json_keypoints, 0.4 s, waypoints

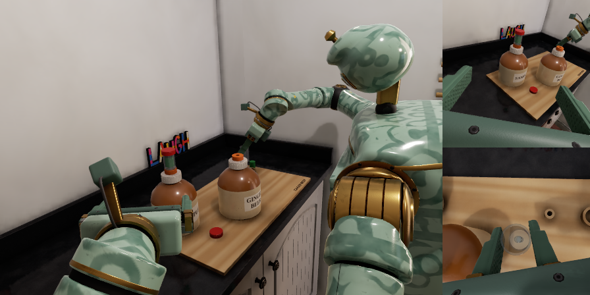R 514 -228 1088, 56 11 -82, 20 -98 0, 33. L 365 390 1224, 60 -77 -19, -79 -60 -6, 110. Base. Camera 49 667 1450, 50 -80 -33, -86 -51 -6
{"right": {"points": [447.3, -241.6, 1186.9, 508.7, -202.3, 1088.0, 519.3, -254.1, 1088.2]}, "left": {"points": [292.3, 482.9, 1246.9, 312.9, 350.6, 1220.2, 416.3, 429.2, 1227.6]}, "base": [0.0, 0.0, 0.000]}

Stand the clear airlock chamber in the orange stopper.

{"right": {"points": [373.5, -158.2, 1291.7, 427.7, -113.3, 1192.2, 444.3, -152.8, 1192.6]}, "left": {"points": [292.3, 483.3, 1246.9, 313.0, 351.1, 1220.1, 416.3, 429.7, 1227.6]}}
